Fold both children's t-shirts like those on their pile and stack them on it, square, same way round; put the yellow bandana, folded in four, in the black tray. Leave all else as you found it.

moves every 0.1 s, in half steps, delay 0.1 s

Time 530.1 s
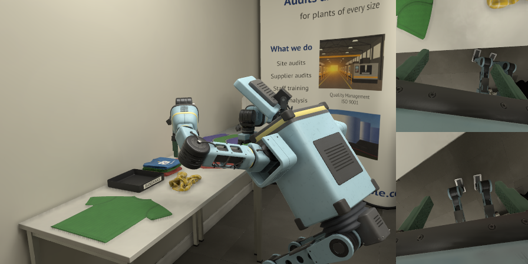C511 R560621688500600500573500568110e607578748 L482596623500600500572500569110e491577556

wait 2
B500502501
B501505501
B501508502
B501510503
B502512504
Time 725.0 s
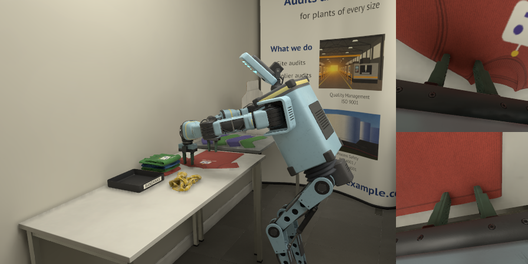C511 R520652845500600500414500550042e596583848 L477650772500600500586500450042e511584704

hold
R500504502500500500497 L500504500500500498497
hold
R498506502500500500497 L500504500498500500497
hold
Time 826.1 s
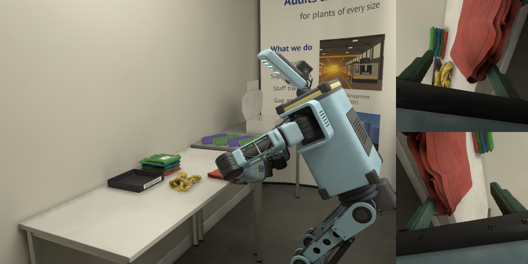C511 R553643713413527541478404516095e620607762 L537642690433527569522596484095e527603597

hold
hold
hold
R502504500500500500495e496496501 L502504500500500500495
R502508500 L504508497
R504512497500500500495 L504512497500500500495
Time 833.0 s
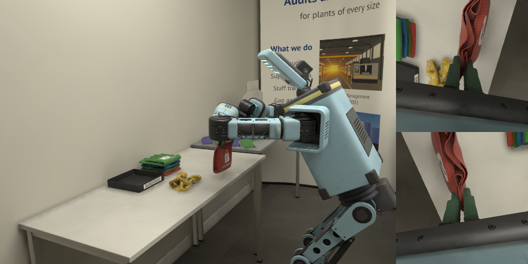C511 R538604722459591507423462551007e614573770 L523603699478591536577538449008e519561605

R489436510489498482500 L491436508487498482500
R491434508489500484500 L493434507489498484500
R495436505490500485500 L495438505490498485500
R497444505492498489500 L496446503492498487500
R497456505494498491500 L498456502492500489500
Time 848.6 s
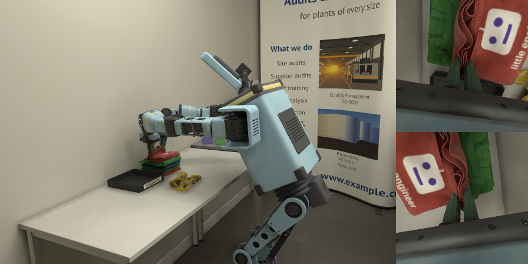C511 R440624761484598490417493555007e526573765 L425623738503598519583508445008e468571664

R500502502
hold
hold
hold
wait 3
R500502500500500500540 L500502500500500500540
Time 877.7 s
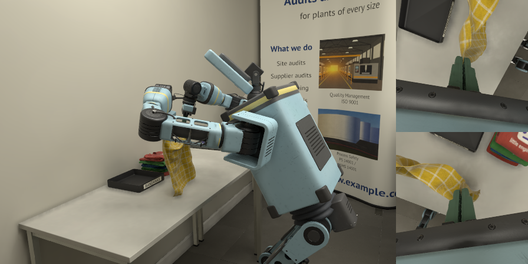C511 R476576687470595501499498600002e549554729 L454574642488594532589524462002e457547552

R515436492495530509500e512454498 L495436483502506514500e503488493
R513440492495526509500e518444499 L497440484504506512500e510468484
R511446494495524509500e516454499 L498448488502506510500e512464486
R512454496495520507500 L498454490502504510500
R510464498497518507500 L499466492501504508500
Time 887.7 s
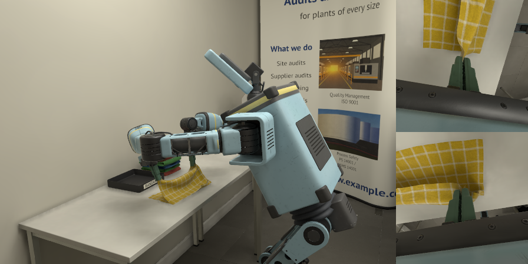C511 R486630685507599486556508583002e549580728 L446628632531595494574472439002e455573566

R475536520495500497500 L477538518492500491500
R478532516497500496500 L480534515492502491500
R484528513497500496500 L484530513493502493500
R487522510 L489522510495500495500
R491516508 L493518507497500496500
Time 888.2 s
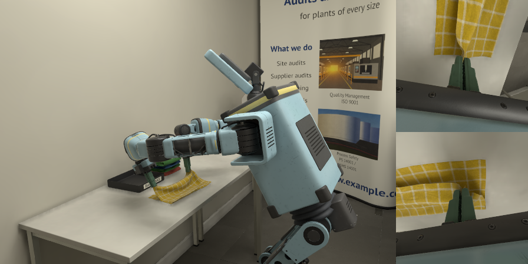C511 R480639689512598482556508582002e547583725 L440637637539591487571461441002e459578580

R496508503500500498500
hold
R500500500500500500500
hold
hold
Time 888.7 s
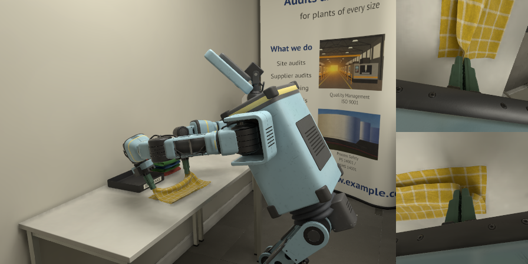C511 R479640690512598482556508582002e546584724 L439639637540591486570460441002e459578582

R505496495 L504494497
R511490490500500502500 L509488492503500504500
R520480485503500504500 L516480485505498505500
R525474482e515484518 L521472480505498507500
R529472479503500504500 L525468480508500509500e484476440
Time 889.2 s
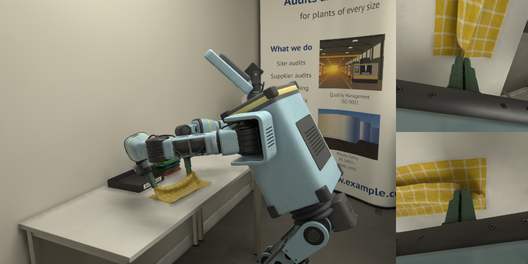C511 R483637687510598483556508582002e548582727 L442635635536592489572464441002e457576573

R533472476503500504500 L527468477508500509500
R532472474505500505500 L527466477508498511500
R532472474505500505500 L529468477510498511500
R533470476505500505500 L529466477510500513500
R533470476505502505500 L529468477510500513500
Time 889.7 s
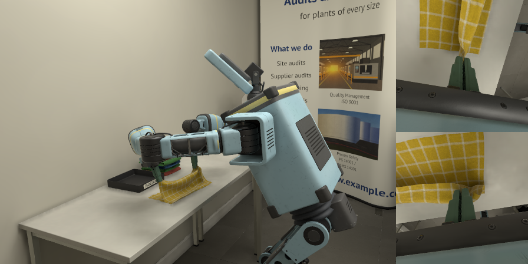C511 R492629681505599487556508583002e553579731 L450626629526596497576478439002e454571556

R532474474505502505500 L529470477510498513500
R532478474505500505500 L529472477510498513500
R534482474505500505500 L530474475510500513500
R532486474505500505500 L529480477510500513500
R525492480503500506500 L521486482508498509500
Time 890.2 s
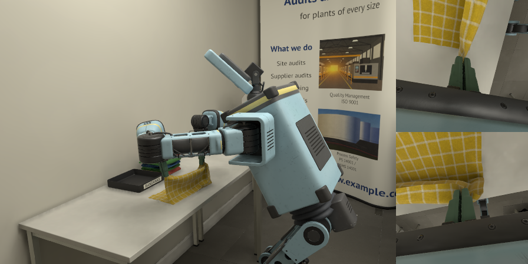C511 R500623674499600492556507583002e555577733 L458619622514599507578493438002e455568542

R518494487503500504500 L514490488505498505500e504488475
R509498494 L507494493
L504498497
hold
hold
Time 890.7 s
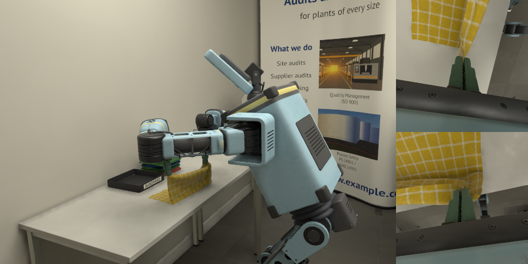C511 R503623672497600493556507583002e555576733 L460618621512599509579496439002e456566539

hold
L500500500500500502500
R504500497 L502500500
R509502492 L505500495503500504500
R514504488500500502500 L505500493
R518506485 L503502495
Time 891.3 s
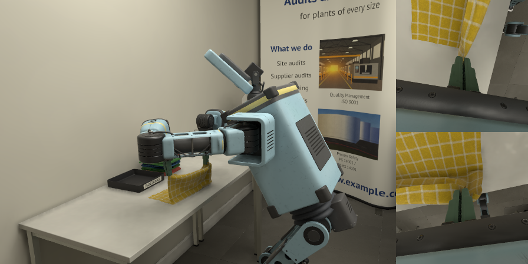C511 R504623670497600493556507583002e555577733 L461618620510599510579498439002e456566538

R515510490 L496506503498500498500
R506516497e500500500 L487512510495500495500
R493518507 L482516515494500491500
R478518516498500498500 L479518518492502491500
R471518521497500496500 L475516520492502491500
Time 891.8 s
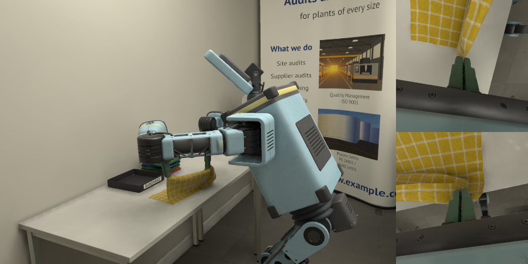C511 R504627671497600493556508583002e556578733 L458621622515599506578492438002e455568543

R469516523497500494500 L475516520492500491500
R469512523497500494500 L477516520494500491500
R469510523497500496500 L477516520495502493500
R469510523497500496500 L477518518493502493500
R471512523495500497500 L479518518492500491500
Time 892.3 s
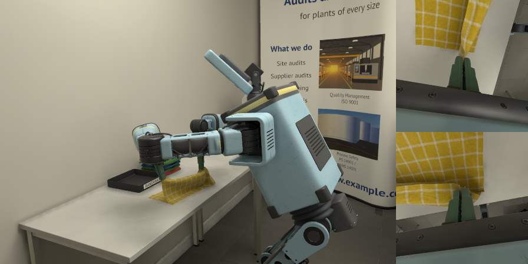C511 R496630677502600490556507583002e554580732 L451625628523597499577481438002e454571553

R471514523495500497500 L479520518492500491500
R471518521497500496500 L479522518495500493500
R473520521497500496500 L480522515495500493500
R475522520495500495500 L480522515493502493500
R473522521 L482522515492502491500e506506548
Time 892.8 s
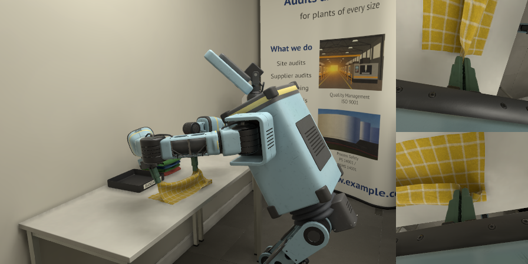C511 R489635683506599486556508582002e552582730 L445631632531595493574472440002e455574564

R473522521497500496500 L482524515492500491500
R475522518497500496500 L482526513495500493500
R479524518497500494500 L486526512495500493500
R480522515497500496500 L485522510495500495500
R484518515497500496500 L487520510495502497500
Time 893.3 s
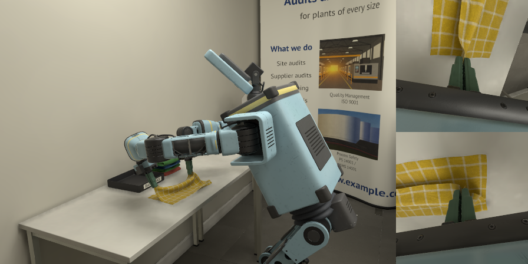C511 R482642688510598483556508582002e548585726 L441637636538592488572463441002e458577576

R487514510498500498500 L491518508497502496500
R491512508498500498500 L495514505497500496500
R493508505 L496508501
hold
hold
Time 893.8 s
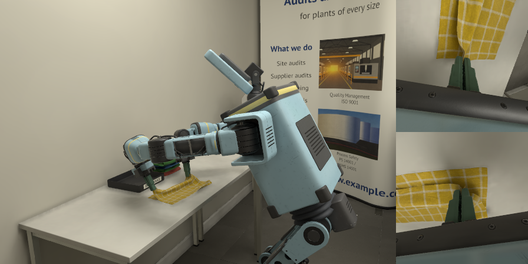C511 R480644689512598482556509582002e547586724 L439640637540591486571460442002e459579581

L500500500
hold
R500502502 L498502502500500498500
R499506504 L496508503497500496500
R495512505498500498500 L494514503497500496500
R493516505497500496500 L493520505497502496500
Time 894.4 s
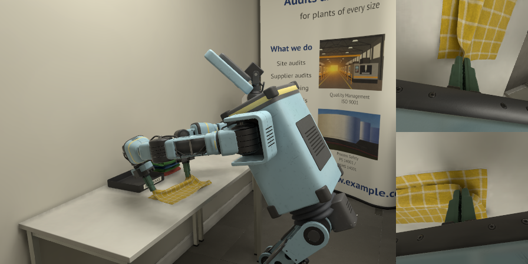C511 R480645690512597481556509582002e546586724 L439642637542590485570458442002e461580584

R493516505 L491522506495502495500
R493518507500500498500 L493522507495500495500
R493516507e493500493 L495520507497500496500
R494514503498500498500e493500493 L497518505498500498500
R496508501 L498514502
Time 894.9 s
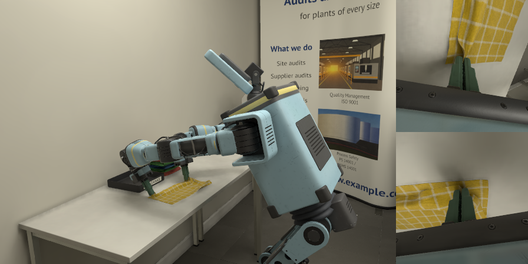C511 R478650692515597480557509582002e544587721 L437647639545588482568454443002e468584598

R500506500500500500500 L498506500
hold
hold
hold
R501500504
R503500506
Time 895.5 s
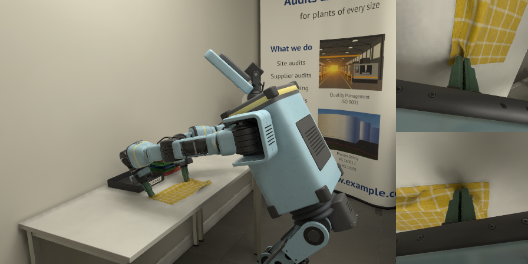C511 R478651692515597480557509582002e544588721 L436648639545588482568454443002e469584599

R503500508
R503500508
hold
hold
hold
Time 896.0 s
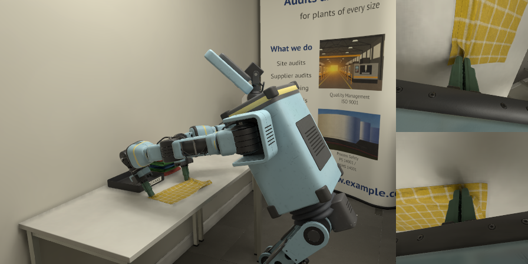C511 R479651693515597480557509582002e545588722 L436648639545588482568454443002e469584599

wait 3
R502500500500500500538 L500500500500500500528
R502500502 L498500500502500502500
L496498503505500505500
R503498504 L494496503505500507500
R503494506 L493498505508498511500
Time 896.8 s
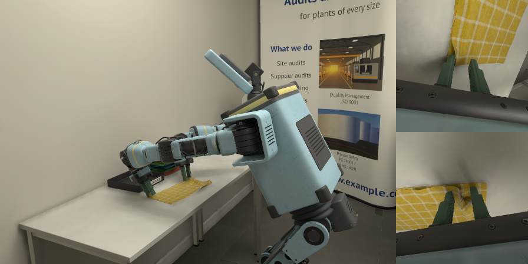C511 R479650693515597480557509582040e546588723 L436647639542589484569457442030e466583594

R503490508 L489494510510498513500
R501486506 L487488508510498515500
R501482504 L489486508510498515500
R501474504 L491478508512498514500e478476455
R500468502 L493470505512500514500
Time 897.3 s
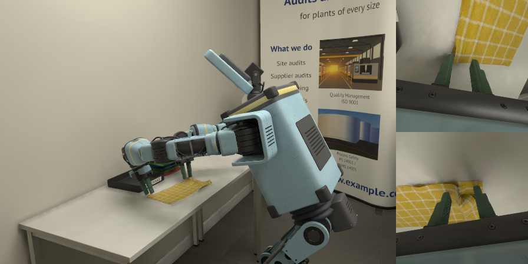C511 R479647695515597480557509582040e546586724 L433645641531595493575471440030e460579582

R498462500 L496458503510500515500
R498458500 L496454503510498513500
R498460500 L498458500510498509500
R500470500 L498468500505500507500
R500484500 L498482500503500504500
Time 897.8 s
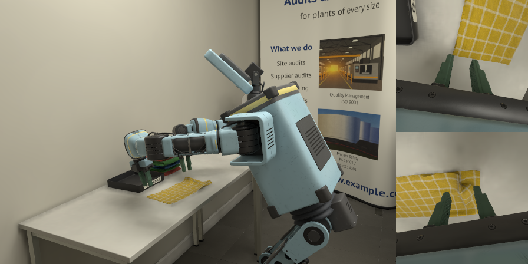C511 R479637695514597480557509582040e546581725 L432634642520598502578485439030e456573573

hold
hold
hold
R500500500500500500474 L502502502500504500520
R500500500502500502500 L505502503500508500500
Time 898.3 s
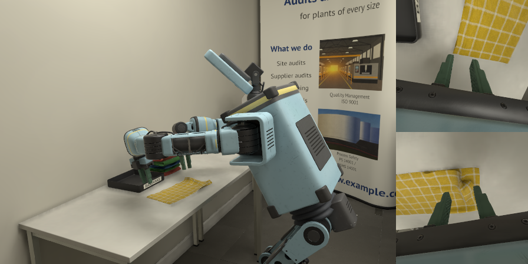C511 R479635695515597480557509582040e546581725 L432633642520598503578486438031e456573572

R498502498504502501500 L505500505502514500500
R498502498505504503500 L507500505502518500500
R497502496505504503500 L509500507502522502500
R499504496507504503500 L510500509504526501500
R499506494507506505500e503492504 L510500511504530499500
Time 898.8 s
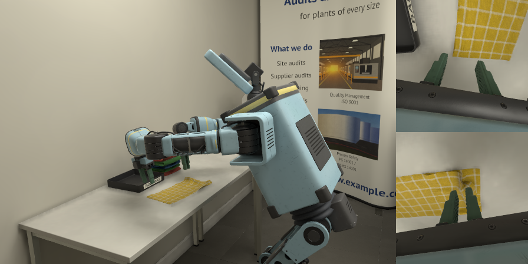C511 R479636695512598483558507581014e546581725 L434633643519598501567488427050e457573574

R497506494507506507500 L511502508504534499500
R497506496509506507500 L514502510504534501500
R497506496509506505500 L514502510504534501500
R497506496509506505500 L512500512504534499500e503494516
R498508498509506505500 L512500510504534499500
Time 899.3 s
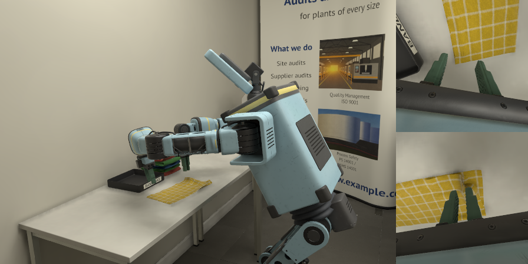C511 R478638694506599490563504578014e547580726 L437633646519598499541491409050e457573577

R500510498507506505500 L512500510504534499500
R500510498507506505500 L512500510504534501500
R500510498509506505500 L512502510504534501500
R500510498509504505500 L512500510504534499500
R500510498505502503500 L512500510504534499500
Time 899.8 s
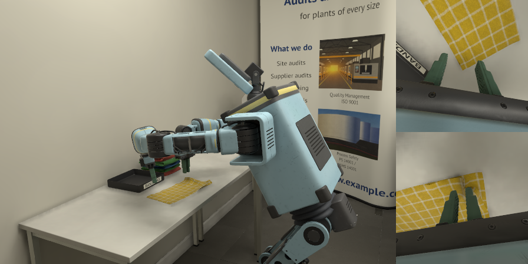C511 R478640693501600498567501575014e547581726 L440634649518598496510494401050e458574580

R500512500502502502500 L512500510504534501500
R500514502 L514502512504534501500
R500516500 L514502512504534499500
R500516500 L512502510504534499500e504494510
R500518500 L511500508504534501500
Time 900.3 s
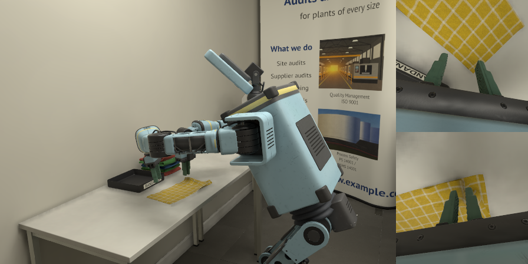C511 R478644693500600500567500574014e547583726 L444634652516599494478498402050e459574583

R500518500 L512500510504534501500
R500520500 L512502512504532499500
R498518500 L512500510504530499500
R500518500 L510500509504528499500
R500514500 L509500507504524499500
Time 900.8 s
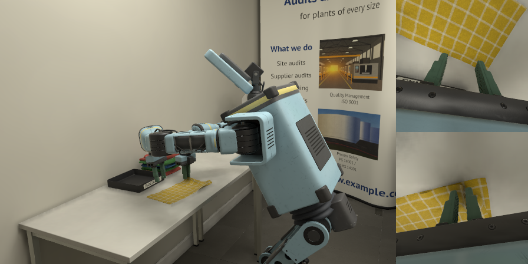C511 R478649693500600500568500574014e547585725 L447634654513599493450501413050e460574585

R500512500 L507502505502520500500
R500510500 L505500503502514502500
R500508500 L505500503502510500500
L502500502500506500500
hold
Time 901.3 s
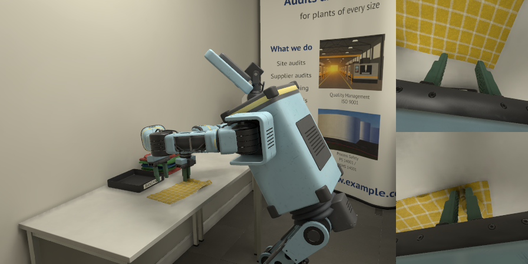C511 R478651693500600500567500574014e547586725 L449634656512599493438503422050e460574585

hold
hold
R500502500
R500504500
hold
hold
